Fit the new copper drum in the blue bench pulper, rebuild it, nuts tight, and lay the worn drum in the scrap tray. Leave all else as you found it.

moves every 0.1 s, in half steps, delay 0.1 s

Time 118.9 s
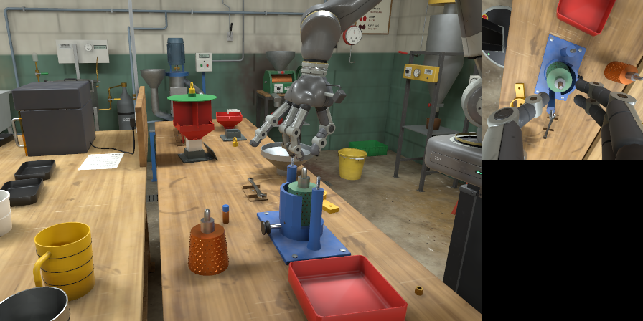C518 R533565474491600496412490453043t500464675i530530677m500530677r470623659e623445493

hold
hold
hold
R500508500
R500520500
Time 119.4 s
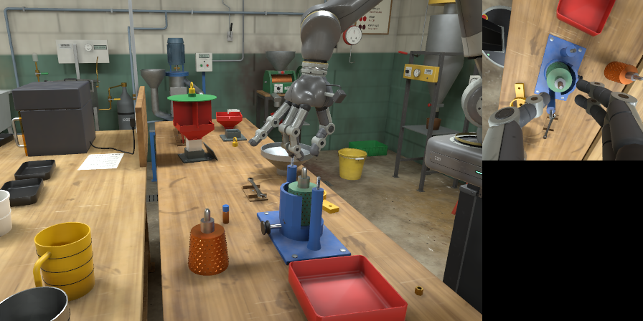C518 R533565474491599495412490453045t500464676i530533678m500533678r470625657e622445493

R500542500e476510517
R500556500
R500558502
R500550500
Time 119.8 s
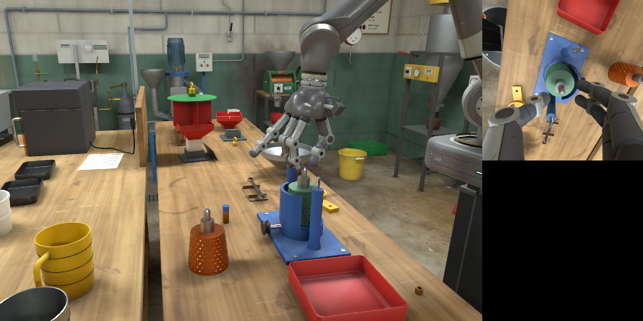C518 R533573474491600495412490453045t500464676i530533678m500533678r470625657e618447496

R500536498
R500524500
R500512500
hold
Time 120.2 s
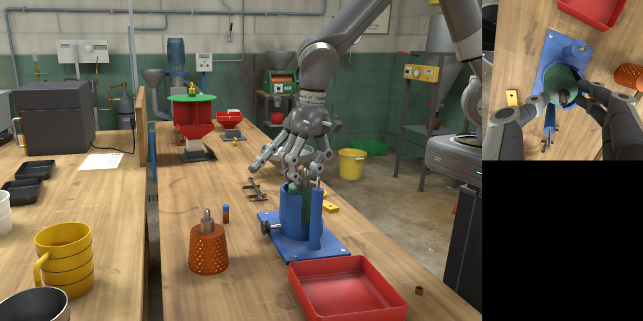C518 R533581474491600495412490453045t500464676i530533678m500533678r470625657e612449498

hold
Rt500504500i500496500m500497500
Rm500496500
Rt500505500i500495500m500496500
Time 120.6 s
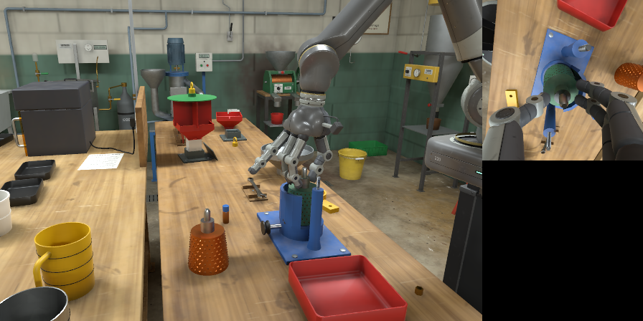C518 R533582474491600495412490453041t500467676i530531678m500531678r470625657e612450498

Rt500504500i500495500m500496500
Rt500504500i500496500m500496500
Rt500504500i500496500m500496500
Rt500504500i500496500m500496500
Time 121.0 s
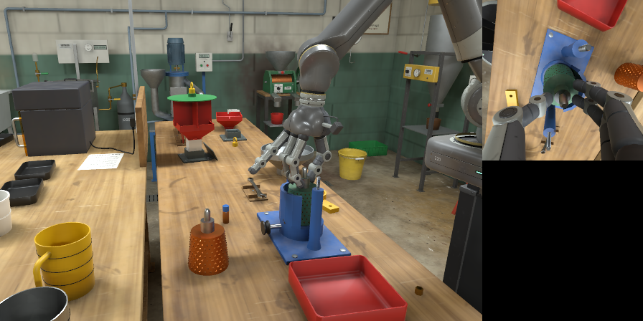C518 R533582474491600495412490453032t500471676i530526678m500527678r470625657e612450498

Rt500504500i500496500m500496500
Rt500504500i500496500m500496500
Rt500499500i500496500m500496500
Rt500499500i500496500m500496500
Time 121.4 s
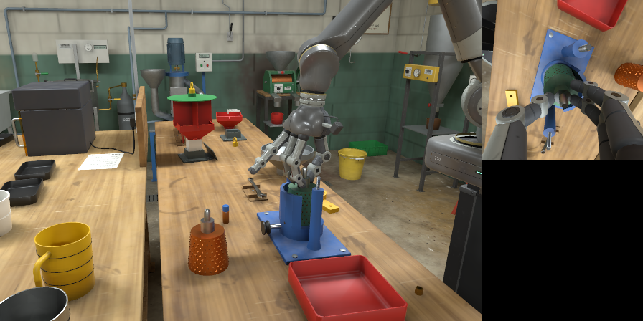C518 R533582474491600495412490453025t500474676i530521678m500522678r470625657e612450498

R500500500i500496500m500501500
Ri500496500
Ri500496500
Ri500496500
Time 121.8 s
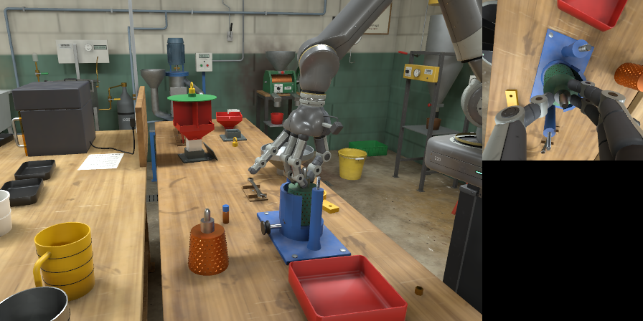C518 R533582474491600495412490453027t500473676i530516678m500523678r470625657e612450498

Ri500496500
Ri500495500
Ri500495500
Ri500495500
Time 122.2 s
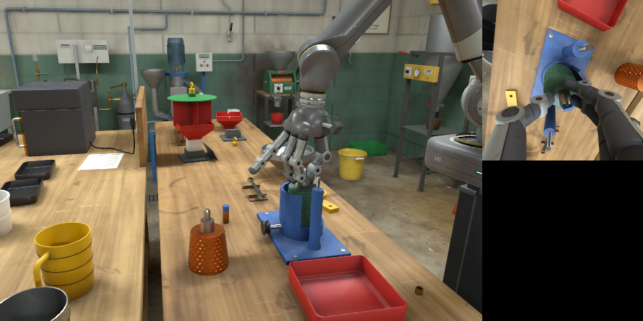C518 R533582474491600495412490453027t500473676i530511678m500523678r470625657e612450498

Ri500498500
Rt500506498i500496498m500495499r500498501
Rt500510497i500494497m500493498r500493506
Rm500493498r500493506
Rt500510497i500494497m500493498r500492506
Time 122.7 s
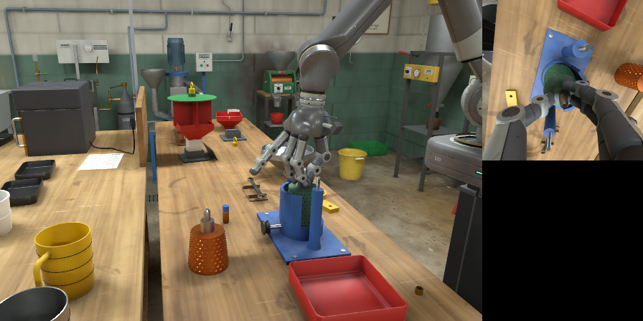C518 R533582474491600495412490453023t500475675i530508677m500522678r470620661e612450498

Rt500511496i500493497m500491497r500492506
Rt500512496i500492497m500490497r500492506
Rt500513496m500489497r500492505
R500498500t500516495i500491496m500487496r500492505
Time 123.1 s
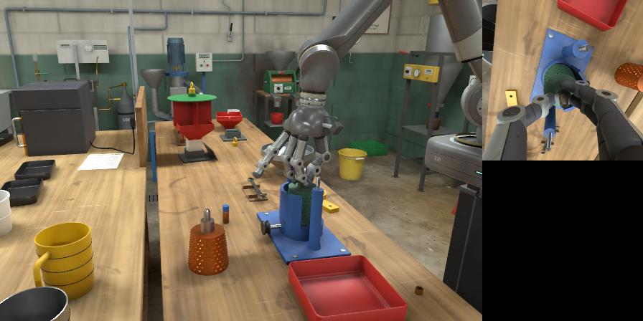C518 R533582474491600495412490453022t500476675i530507677m500521677r470610669e612450498

R500492500t500517493i500489495m500486495r500492505
R500484500t500516494i500491496r500492505
R500472500t500517493i500490495
R500460500t500518493m500484494r500497501
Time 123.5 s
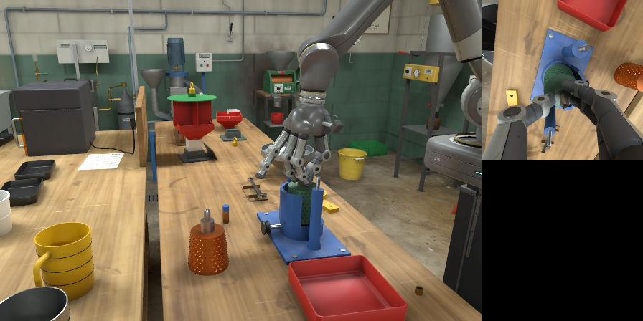C518 R533581474491600496412490453021t500477675i530506677m500521678r470601674e613449497

R500440500t500519493i500489495m500483494
R500428500r500499500
R500414500i500490496r500497501
R502404500
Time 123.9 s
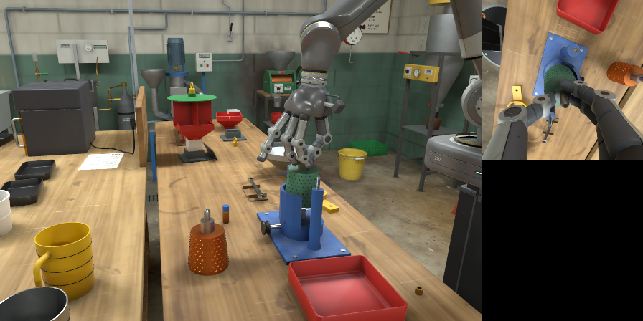C518 R533568474491599496412490453021t500477675i530504676m500522678r470599675e620446495

R500394500i500492497m500482493r500496502
R500392498
R503404488
R505424473
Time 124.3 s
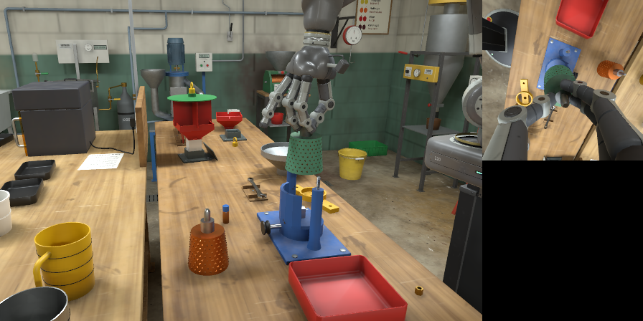C518 R533546473491599496412490453021t500478675i530504676m500522678r470595676e631443490

R507448455
R509470439
R511496420
R512514408
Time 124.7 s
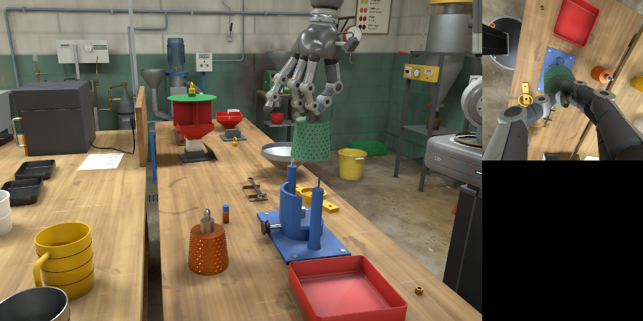C518 R536538459491600496412490453021t500478675i530504677m500522678r470594677e634442487

R513524402
R515526402
R515526402e460510500
R515526402
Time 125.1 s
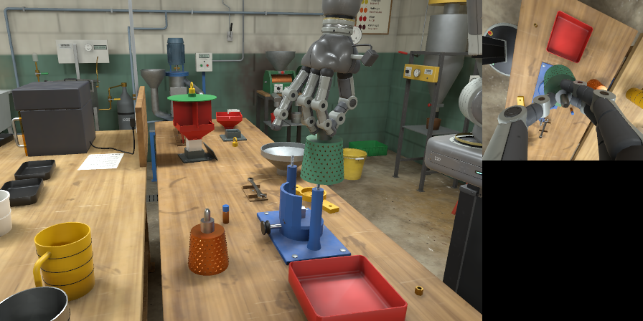C518 R538544440491600496412491453021t500477675i530504677m500522678r470594677e629443486

R513526404
R515530404498500500500i500493497m500481493
R514542410
R511556422
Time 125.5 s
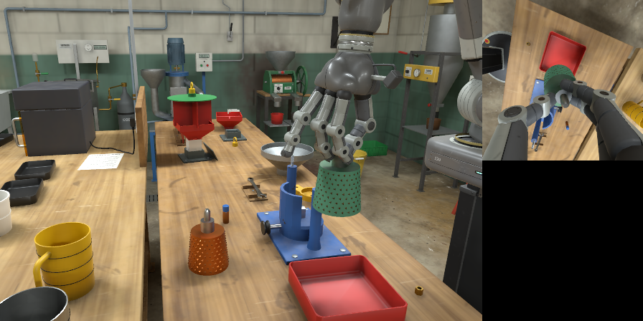C518 R542553416492600496412491453021t500477675i530504677m500522678r470594677e614448482

R508570445
R506580465
R504576483
R502564496
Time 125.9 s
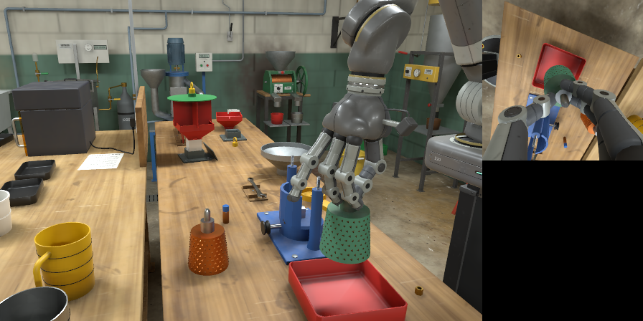C518 R543571407492600496412491453021t500478675i530504677m500522678r470594677e603454477

R500542502
R500522504
R500506504
hold
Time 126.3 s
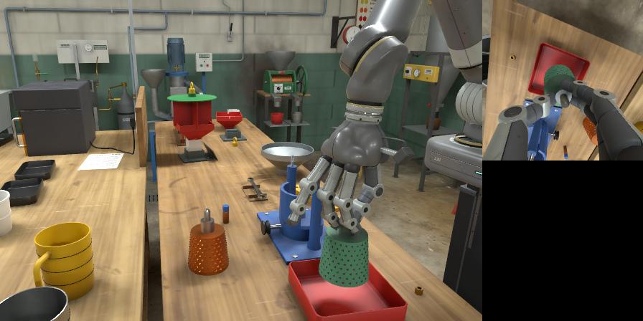C518 R543578407492600496412491453021t500478675i530504677m500522678r470594677e600456476

Rt500518492i500494497m500480492
hold
R502494500
hold
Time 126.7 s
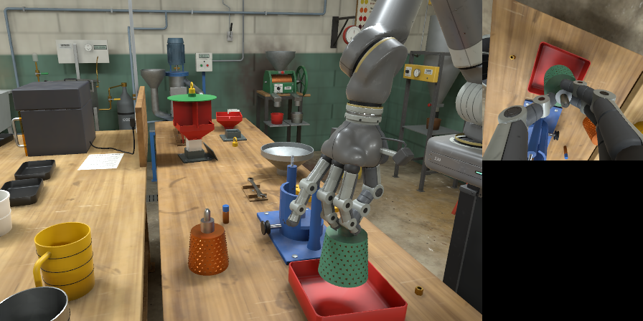C518 R543578407491600496412490453021t500478675i530504677m500522678r470594677e600456476

hold
hold
R500506502
R500522502
R500540500e473518497
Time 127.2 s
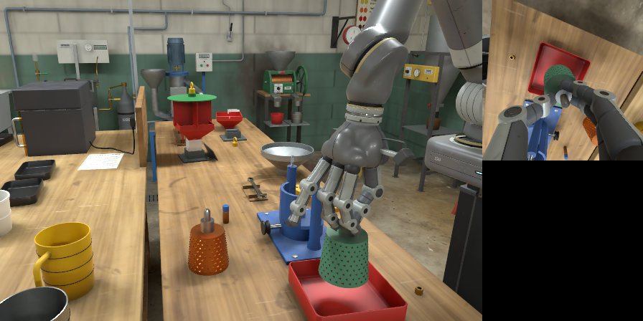C518 R543580407491600496412490453021t500478675i530504677m500522678r470594677e598457476

R500552500
R500544502i500495498
R502528502
R504518500
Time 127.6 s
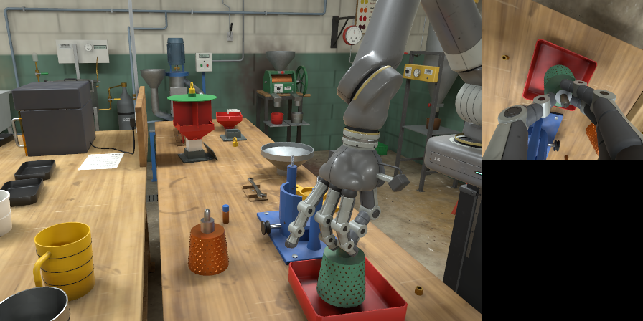C518 R542590407492600496412491453021t500478675i530504677m500522678r470594677e593460474

R502512500
R500504502
hold
R500498500
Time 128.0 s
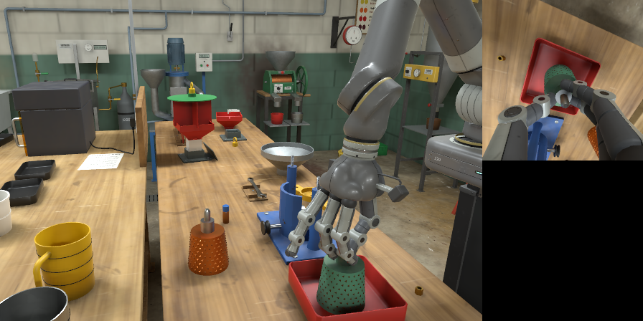C518 R543593407491600495412490453021t500478675i530504677m500522678r470594677e592462474

hold
R500502500t500514495i500497499m500484494
Rt500505498i500499499m500495498
Rt500499500i500501500m500501500
Rt500498500i500502500m500502500
Rt500497500i500504500m500503500
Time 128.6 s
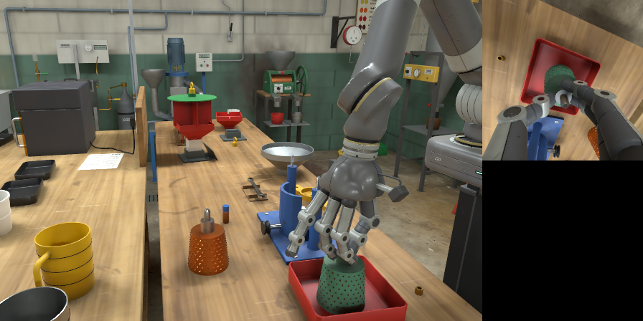C518 R543593407491600495412490453024t500476676i530505676m500524678r470594677e592462474

Rt500496500i500505501m500504500
Rt500487500i500524501m500512500r500515492
Ri500526501r500520488
Rt500493500i500526500m500505500r500521487
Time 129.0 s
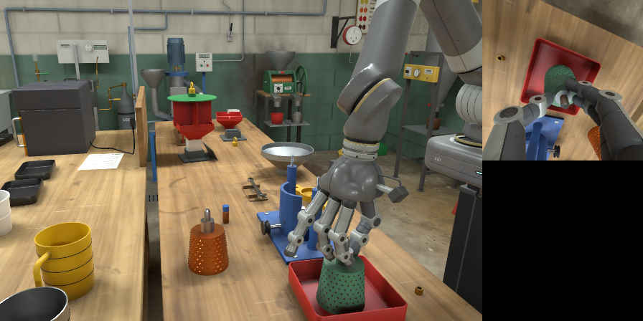C518 R543594407491600495412490453040t500468676i530518677m500532678r470602673e591462473

Ri500512501r500516489
R500498500i500503501r500511491
R500490500
R500476500r500503497
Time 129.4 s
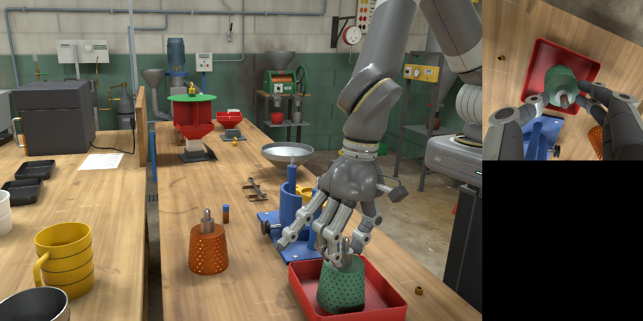C518 R543593407491600495412490453047t500464676i530534678m500534678r470620661e592461474

R500458500r500503497
R500446502r500503497
R502454500r500503497
R500470500r500503497
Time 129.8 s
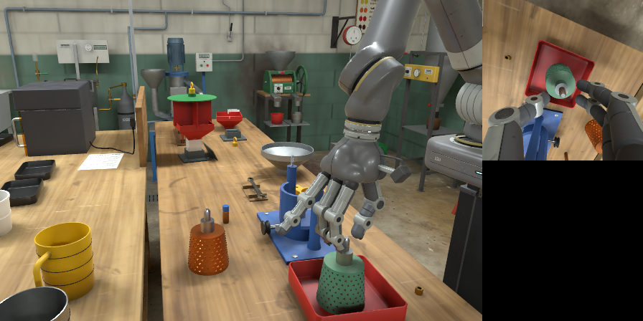C518 R543583407491599495412490453047t500464676i530534678m500534678r470618663e597458476

R500486500r500507494
hold
Rr500508493
Rr500503497
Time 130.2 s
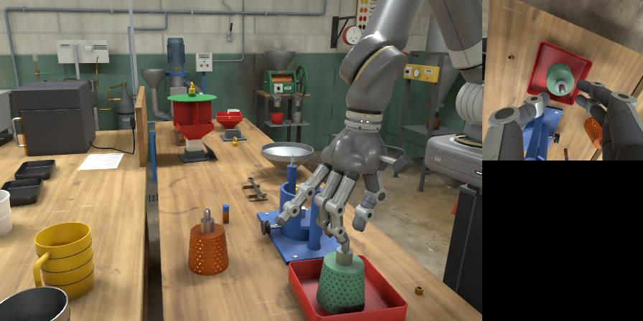C518 R543581407491600495412490453047t500464676i530534678m500534678r470624658e598457476

R498500500
R491498505500498500500
R479498510500496500500
R462498518500492500500
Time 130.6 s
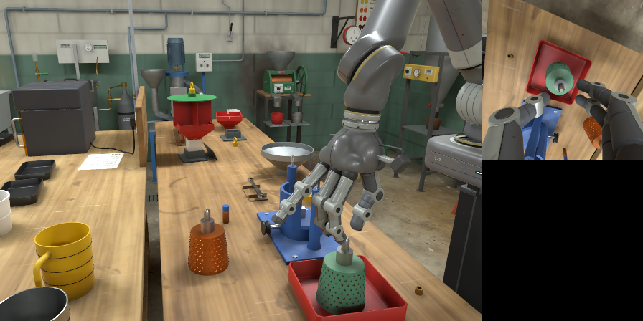C518 R541581408491600495413490452047t500464676i530534678m500534678r470625657e597457477

R445498526500488500500
R425498534500484500500
R414498540500482500500
R410498542500480500500e455534531
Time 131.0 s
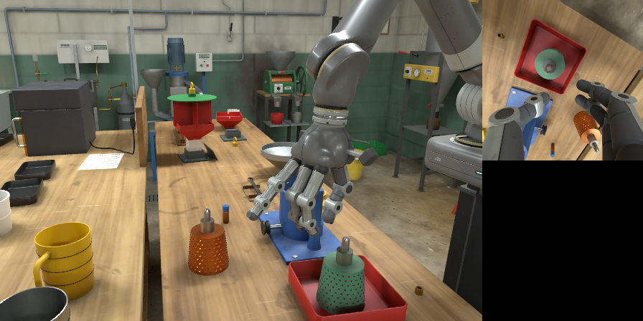C518 R525580415492600494419490442047t500464676i530534678m500534678r470625657e590462481

R412498542500480500500
R412496542500480500500
R410496542500480502500
R410498542500482502500
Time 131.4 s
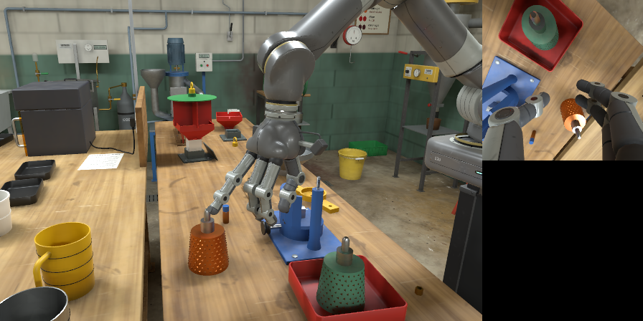C518 R506580425494600493429491430047t500464676i530534678m500534678r470625657e580471486

R410498542500482502500
R410498540500480502500
R414496540500480502500
R423498535500484500500
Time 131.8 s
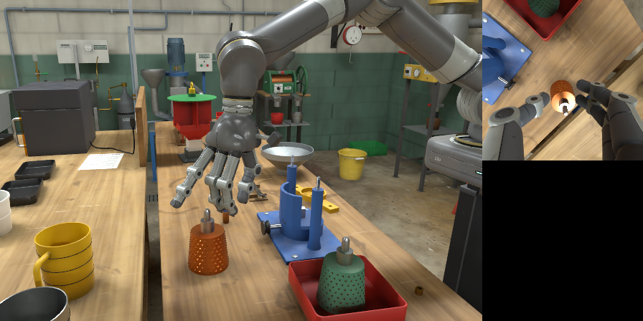C518 R488579433494600492439491421047t500464676i530534678m500534678r470625657e573479488

R437498529500486500500
R456498519500490502500
R473498513500494502500
R489498507
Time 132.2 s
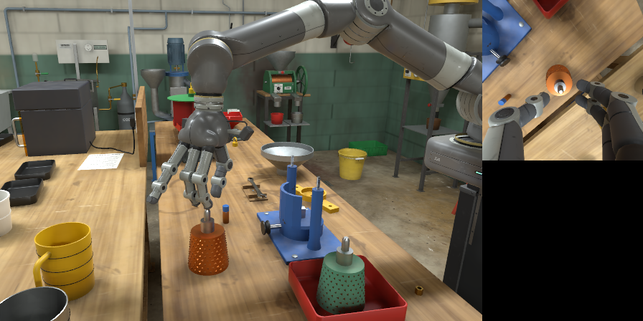C518 R475579439495600492447490416047t500464676i530534678m500534678r470625657e566490486

hold
hold
hold
hold
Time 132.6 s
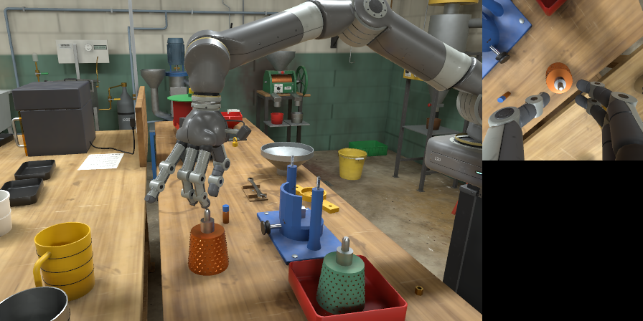C518 R475579439495600492448490415047t500464676i530534678m500534678r470625657e566490486

hold
R500508500
R500520500
R500538500
R500548502e489520509
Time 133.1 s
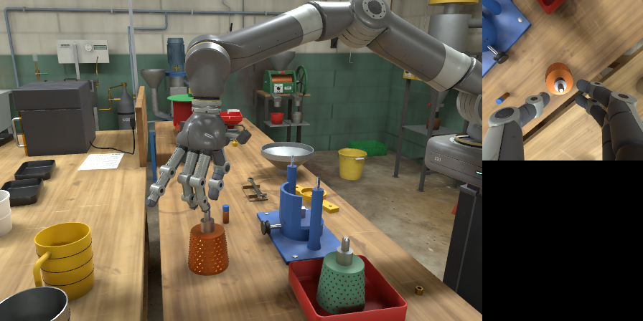C518 R475583439495600492448490415047t500464676i530534678m500534678r470625657e565491487

R500550502
R500546500
R500534498
R500522500
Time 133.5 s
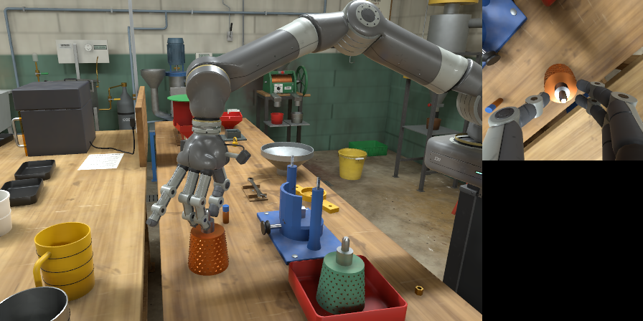C518 R475592439495600492447490415047t500464676i530534678m500534678r470625657e563495488

R500510502
hold
hold
Rt500504500i500496500m500495500
Rt500505500i500495500m500494500
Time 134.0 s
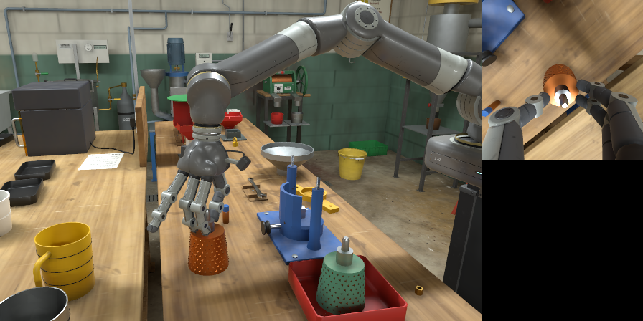C518 R475594439495600492447490415045t500464676i530533678m500533678r470625657e562496488

Ri500495500m500494500
Rt500505500i500495500m500494500
Rt500505500i500495500m500494500
Ri500495500m500494500
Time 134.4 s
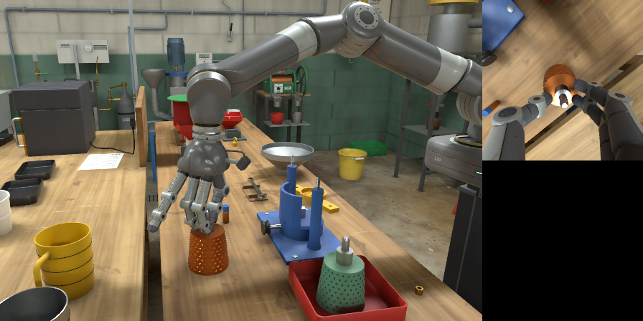C518 R475594439495600492447490415033t500470676i530527678m500526678r470625657e562496488

Rt500504500i500495500m500494500
Rt500504500i500495500m500494500
Rt500504500i500495500m500499499
Rt500499500i500495500m500500499
